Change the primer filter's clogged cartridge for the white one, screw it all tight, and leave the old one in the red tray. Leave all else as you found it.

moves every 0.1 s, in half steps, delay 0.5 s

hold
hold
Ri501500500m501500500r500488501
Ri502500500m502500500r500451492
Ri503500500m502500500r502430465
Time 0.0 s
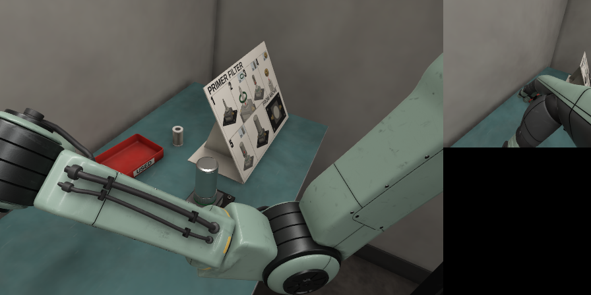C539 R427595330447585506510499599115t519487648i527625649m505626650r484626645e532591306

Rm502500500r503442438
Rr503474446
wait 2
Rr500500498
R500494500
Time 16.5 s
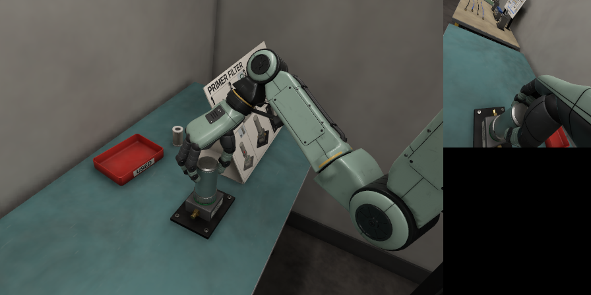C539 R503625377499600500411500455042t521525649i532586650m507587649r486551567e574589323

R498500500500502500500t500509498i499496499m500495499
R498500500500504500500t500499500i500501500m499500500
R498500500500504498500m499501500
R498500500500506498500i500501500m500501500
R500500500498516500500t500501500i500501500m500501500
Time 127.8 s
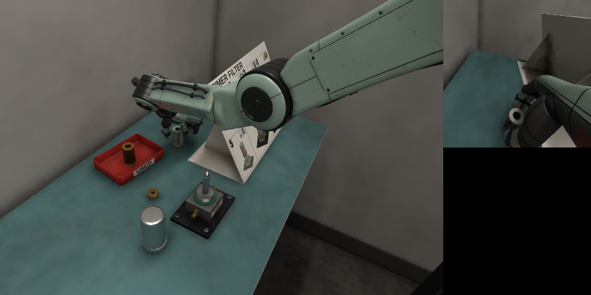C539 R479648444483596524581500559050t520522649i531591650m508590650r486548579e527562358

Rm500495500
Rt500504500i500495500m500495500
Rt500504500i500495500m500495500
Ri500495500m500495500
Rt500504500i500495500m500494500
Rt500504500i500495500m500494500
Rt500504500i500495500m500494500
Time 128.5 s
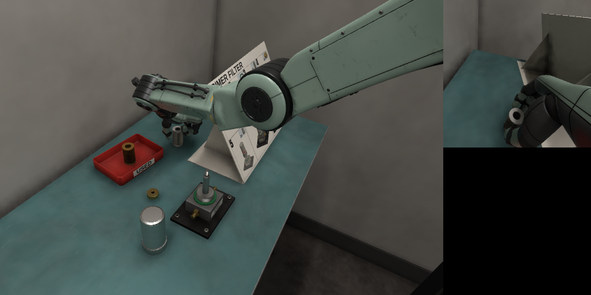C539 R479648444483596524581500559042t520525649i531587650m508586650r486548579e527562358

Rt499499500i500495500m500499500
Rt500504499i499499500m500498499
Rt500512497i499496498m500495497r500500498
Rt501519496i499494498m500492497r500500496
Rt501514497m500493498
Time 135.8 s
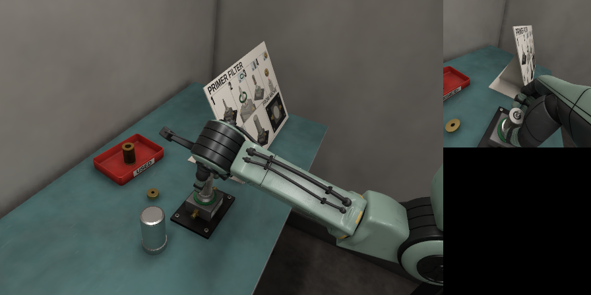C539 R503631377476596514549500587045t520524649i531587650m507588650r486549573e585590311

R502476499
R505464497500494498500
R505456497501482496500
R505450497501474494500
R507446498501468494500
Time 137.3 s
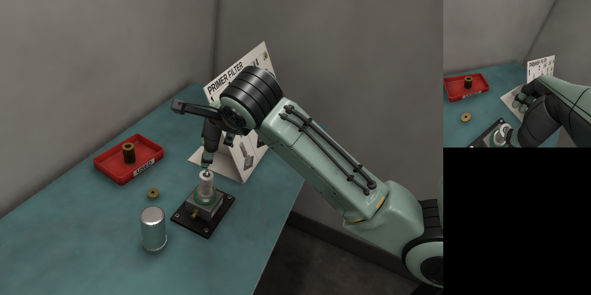C539 R501610377482598505506496600046t520524649i531589650m508589650r486548580e586590310

R455542516501466496500
R455542514501466496500
R456542512501466494500
R458542512501466494500
R458546512501466494500
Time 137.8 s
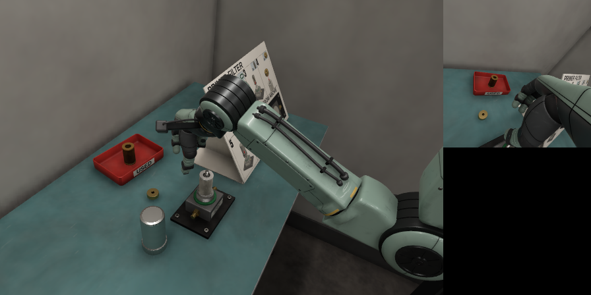C539 R488620381488599502472495596046t520524649i531589650m508589650r486548580e580590313

R460548511501468494500
R469546509501470496500
R478544507501472496500
R489534503500480498500
R496514501
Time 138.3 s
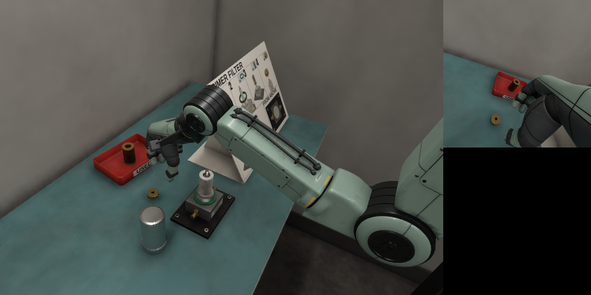C539 R475631384495600499442497581046t520524649i531589650m508589650r486548580e572590318

hold
hold
hold
R500520500
R500540500
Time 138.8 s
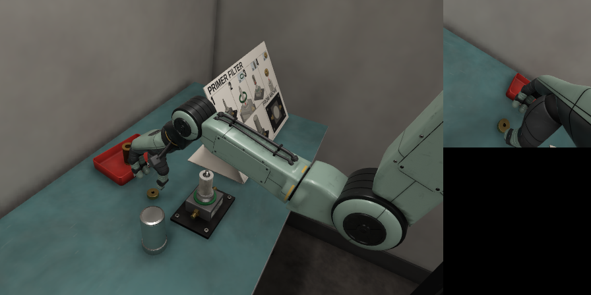C539 R468643386500600500422500562046t520524649i531589650m508589650r486548580e565589323

R500546498
R500542498
R502534499
R502524500502500499500
R500512500
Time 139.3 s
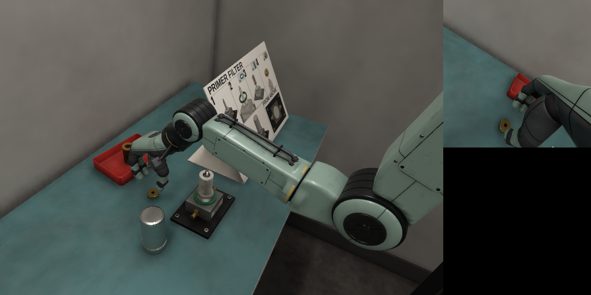C539 R468645386500600500422500562046t520524649i531589650m508589650r486548580e566589323

R500504500500500500500
R500500500
hold
Rt500502500i500498500m500497500
Rt500505500i500495500m500494500
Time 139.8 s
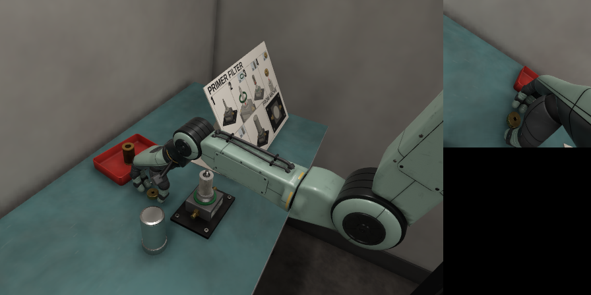C539 R468655386500600500422500562046t520524649i531589650m508589650r486548580e565588323

Ri500495500
Rt499505500i500495500m500494500
Rt499504500i500495500m500494500
Rt500504500i500495500m500494500
Rt500504500i500494500m500494500
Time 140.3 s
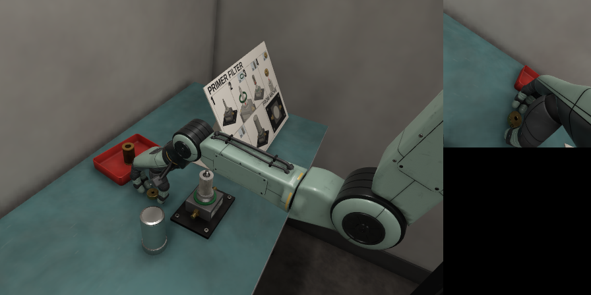C539 R468656386500600500422500562043t520525649i531588650m508587650r486548580e565588323

Rt500500499i500494500m500494500
Rt500499500i500494500m500499499
Rt501509498i499496499m500495498
Rt502527493i498491497m499489495r500500497
Rt503535489i498487495m499485494r500500496
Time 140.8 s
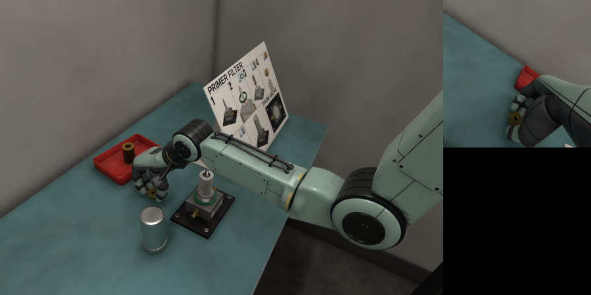C539 R468656386500600500422500562028t519531649i531579650m508577650r486548580e565588323

Rt503532489
Ri498485494m499484493r500500497
Rr500500497
Ri497485495r500500497
Rr500501497
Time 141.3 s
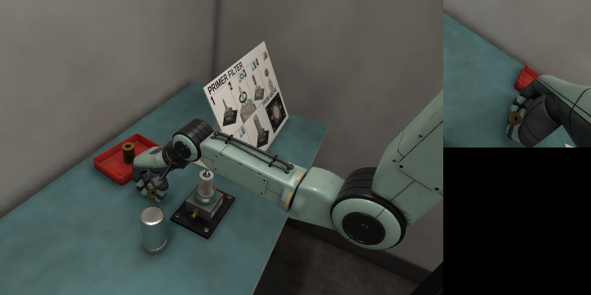C539 R468656386500600500422500562022t520533648i531575650m508575650r486548578e565588323

R500496500t502530489r500501497
R500482500500498500500
R500464500500492500500r500501497
R502450499500480500500
R509446498500468500500t502532488i497483494m500483492r500501498
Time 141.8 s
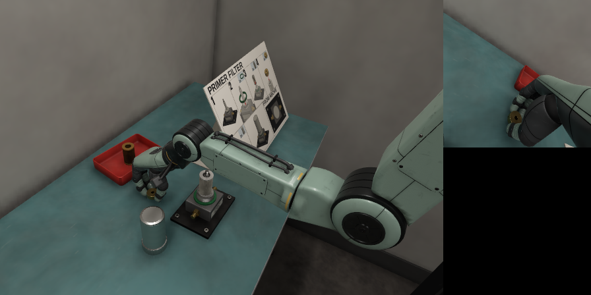C539 R468656386500600500422500562021t520535648i531575650m507575650r486549573e565588323

R517448496500464500500t502536486i497481493m500481491r500502499
R524452494498462500500t503539483i497479492m500479490
R531456493498462500500t503541482i496478492m499478490
R535458492498462500500
R537460491498462500500
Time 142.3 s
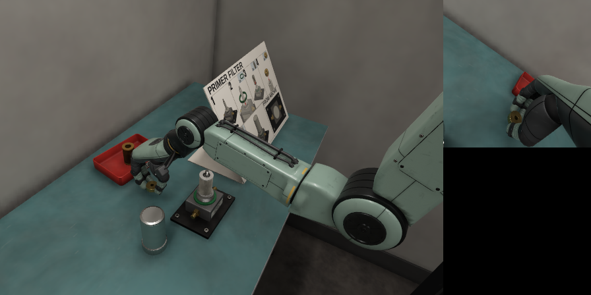C539 R468647386500600501415500553021t520535648i531575650m507575650r486550569e566589323

R540462489498462500500
R540464489498462500500
R540464489499464498500
R542466490499464498500
R544466488499462498500
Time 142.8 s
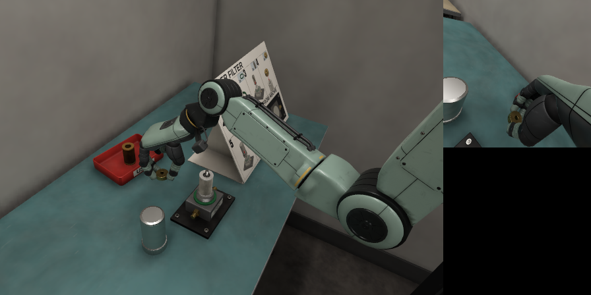C539 R476635384500600501402500520020t520535648i530576650m506575650r486552568e569589324

R544468488499462498500
R544468488498462500500t502540483i498477491
R546472489498462500500
R546478489499464498500
R535494490499470498500
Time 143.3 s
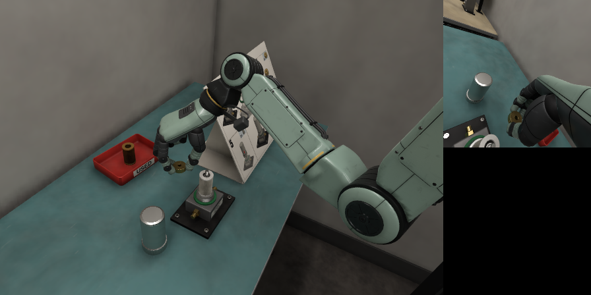C539 R488625381499600501401500484020t520535648i530576650m506575650r486552568e570589326

R524508494499476498500
R513508497499486498500
hold
hold
hold
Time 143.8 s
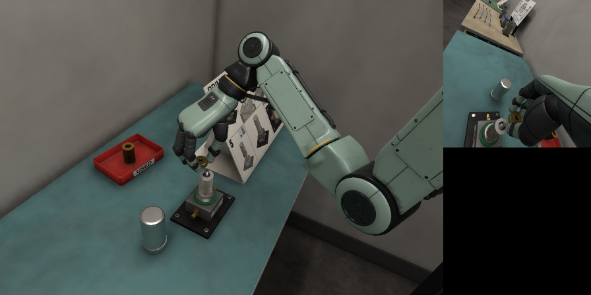C539 R500618378499600501413499451019t519535648i533574650m506575650r486552568e570588329

R502504500
R502508500
R502510499m501477489
R500510498500498500500
R500510500
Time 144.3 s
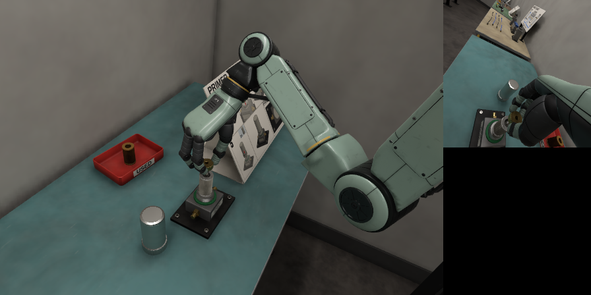C539 R503619377500600500417500444019t519535648i533574650m506575650r486552568e570588330

R500510500
R500510500
R500508500
R500504500
Rt505541482m498477489
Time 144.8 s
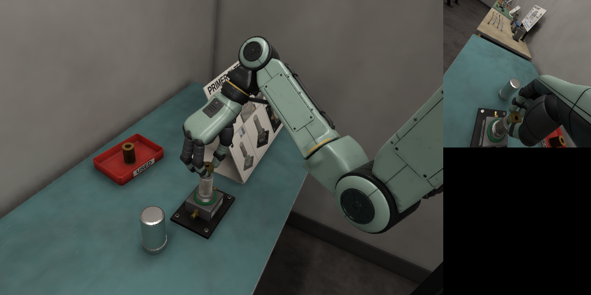C539 R503621377500600500418500443020t518535648i533573650m509576651r486552568e570588330

R500504500
hold
R500504500500504498500
R500504500500516498500
R500504500500534500500
